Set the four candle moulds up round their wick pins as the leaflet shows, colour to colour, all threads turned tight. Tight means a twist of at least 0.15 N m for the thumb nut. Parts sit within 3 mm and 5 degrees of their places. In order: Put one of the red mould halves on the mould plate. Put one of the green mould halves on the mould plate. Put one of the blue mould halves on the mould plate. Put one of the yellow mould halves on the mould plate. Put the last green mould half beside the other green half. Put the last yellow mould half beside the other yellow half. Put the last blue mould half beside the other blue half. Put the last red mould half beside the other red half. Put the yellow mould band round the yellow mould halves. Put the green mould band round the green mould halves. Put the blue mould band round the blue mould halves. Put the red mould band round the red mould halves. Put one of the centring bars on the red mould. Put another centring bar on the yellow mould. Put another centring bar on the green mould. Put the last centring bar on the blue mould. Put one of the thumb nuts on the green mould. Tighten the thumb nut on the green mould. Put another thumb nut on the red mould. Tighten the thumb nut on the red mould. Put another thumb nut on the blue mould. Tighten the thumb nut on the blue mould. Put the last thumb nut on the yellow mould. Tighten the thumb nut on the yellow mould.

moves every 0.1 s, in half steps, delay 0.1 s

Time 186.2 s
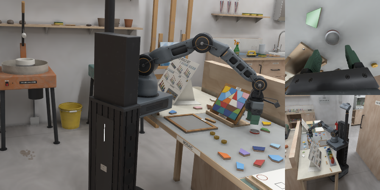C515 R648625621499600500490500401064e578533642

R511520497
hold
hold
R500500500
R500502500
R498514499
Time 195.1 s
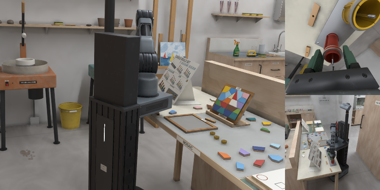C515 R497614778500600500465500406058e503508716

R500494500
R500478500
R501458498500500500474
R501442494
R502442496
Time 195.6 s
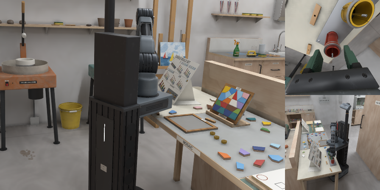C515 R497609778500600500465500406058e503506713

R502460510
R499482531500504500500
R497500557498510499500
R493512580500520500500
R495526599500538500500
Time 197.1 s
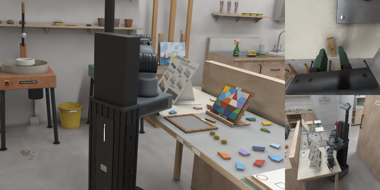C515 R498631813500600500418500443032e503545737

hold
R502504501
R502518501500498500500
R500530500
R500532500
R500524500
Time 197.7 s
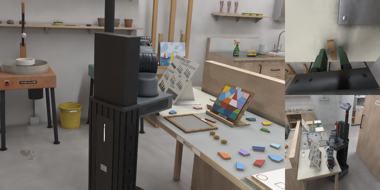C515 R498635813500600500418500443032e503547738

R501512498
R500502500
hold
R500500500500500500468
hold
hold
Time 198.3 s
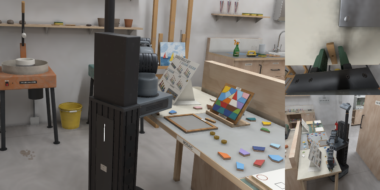C515 R498638813500600500418500443032e503549738

hold
hold
hold
hold
hold
R500482500
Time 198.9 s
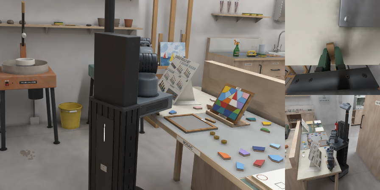C515 R498638813500600500418500443015e503549738

R500464500500498500500
R500460500500484500500
R502466496500468500500
R502466492500456500500
R503462486500446500500
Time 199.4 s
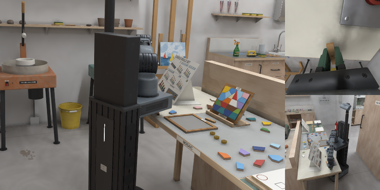C515 R498630813500600500426500433015e503544737

R503462481500442500500
R504464480500440500500
R505468478499440502500
R505470478499440502500
R505472478500440500500
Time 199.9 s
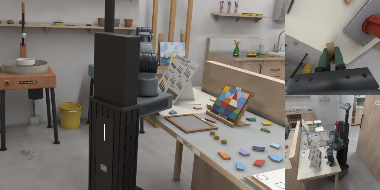C515 R499621809500600501466501406015e504532733

R505472478500440500500
R503472477498440499500
R503474477498438499500
R503474477500438500500
R505474478499440502500
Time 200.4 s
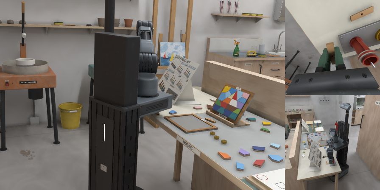C515 R500613802500600500530500405015e504523728

R505474478499440502500
R505474478500440500500
R506474476500440500500
R506472476500440500500
R505472478500440500500
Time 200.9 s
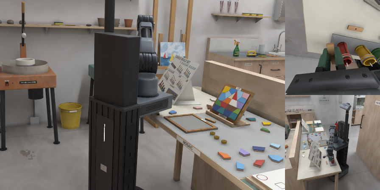C515 R501606795500600500577500436015e505514722

R506472476500438500500
R505474473499438502500
R504478468499440502500
R502486462498440499500
R501498460498440499500
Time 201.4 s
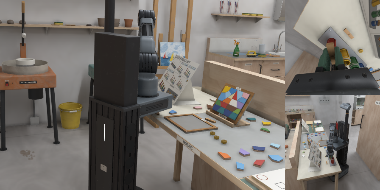C515 R502599789500600500599500484015e506507715

R498512465500446500500
R499522477500454500500
R499522488500466500500
R500518496500478500500
R500510500500490500500
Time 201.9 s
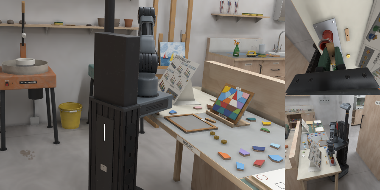C515 R502602780500600500593500536015e506504711

R500504500
R500500500500500500500
hold
hold
R496502498
R491502495500498500500
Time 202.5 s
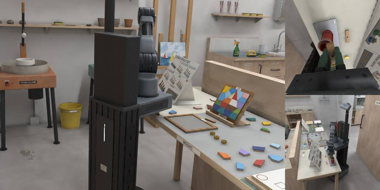C515 R502603780500600500591500541015e506504712

R489502494
R488502496
R490502497
R490502497
R491502495500498500500
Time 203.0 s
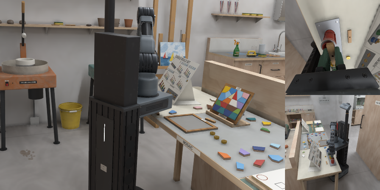C515 R500604779501600500591500541015e505504711

R491502495
R490502497
R490504497
R495508497
R500512500
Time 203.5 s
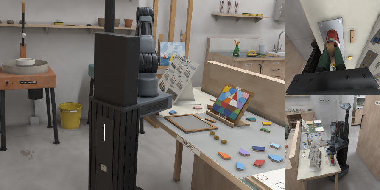C515 R497605778501600500591499542015e503504711

R500512500
R500512500
R500510500
R500510500
R500510500
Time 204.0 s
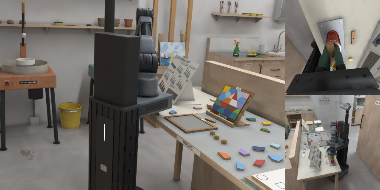C515 R497608778501600500591500542015e503505713

R501512498
R501510498
hold
hold
R500502500500500500511
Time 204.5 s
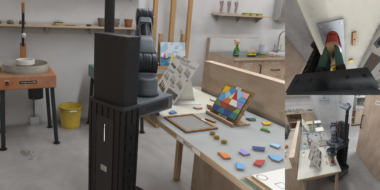C515 R497610778500600500591499542015e503506714

hold
hold
hold
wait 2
R500498500
R500482500
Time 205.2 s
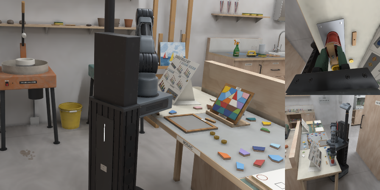C515 R497610778500600500591499542026e503506714

R500464500500498500506
R504450500
R516452504
R536476508
R558506510499498502500
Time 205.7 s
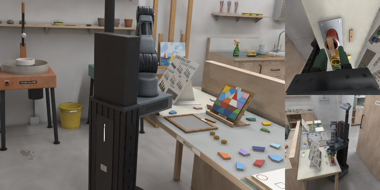C515 R498601778500600500590499543032e504503709

R572532514
R574556510500498500500
R563580504501496498500
R547592500
R530588498500498500500
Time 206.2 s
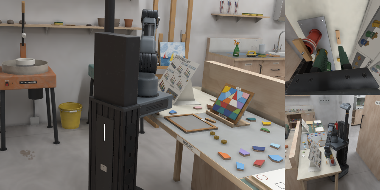C515 R514609781500600500590500544032e512508716

R520576497500498500500
R510554498
R503536499
R501516498
R500504500
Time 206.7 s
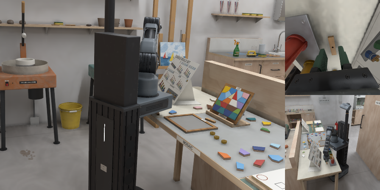C515 R521630781500600500589500546032e515518724

hold
hold
R500514500500502500500
R500528500500504500500
R502534501
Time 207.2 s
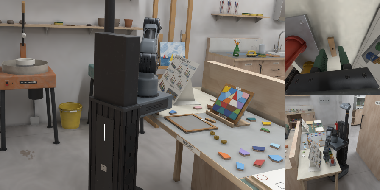C515 R521632781500600500589500546032e515519725

R501528503500500500468
R500516500
hold
hold
hold
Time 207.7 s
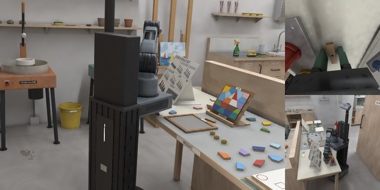C515 R521638781500600500589500545026e515523728

hold
hold
hold
hold
R500486500
R500466500
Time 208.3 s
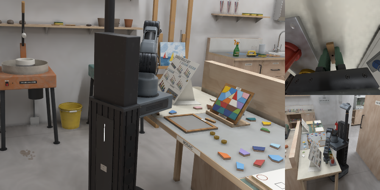C515 R521637781500600500589500545015e515523728

R499442497
R498426495500502500500
R494414474
R487412452500502500500
R479424437500504500500
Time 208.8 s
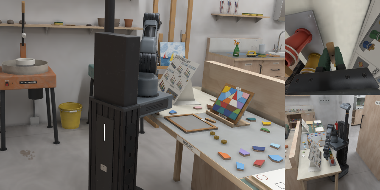C515 R520619777500600500590500544015e514511719

R472442429
R474458434497502501500
R476468442
R483488459498502499500
R489504474
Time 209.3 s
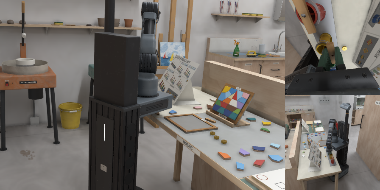C515 R513605760500600500591500542015e511497701

R495508488
hold
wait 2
R498500499
R495502497
R491502495
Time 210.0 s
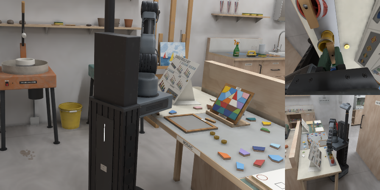C515 R512607758500600500591500541015e510496700

R489502494
R489502494
R491504495
R490504497
R490502497
